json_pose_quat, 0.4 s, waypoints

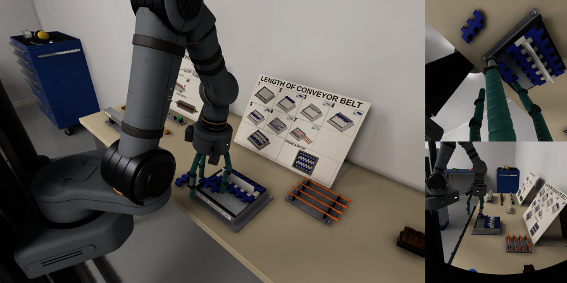R 369 47 79, -13 1 -99, 91 40 -12, 89. Base. Camera 188 -461 589, 31 78 -55, 93 -38 -1
{"arm": {"position": [0.369, 0.047, 0.079], "rotation": [0.058, -0.545, -0.836, 0.034], "gripper": 0.089}, "base": [0.000, 0.000, 0.000]}

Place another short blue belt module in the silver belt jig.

{"arm": {"position": [0.370, 0.044, 0.072], "rotation": [0.054, -0.547, -0.834, 0.036], "gripper": 0.087}}
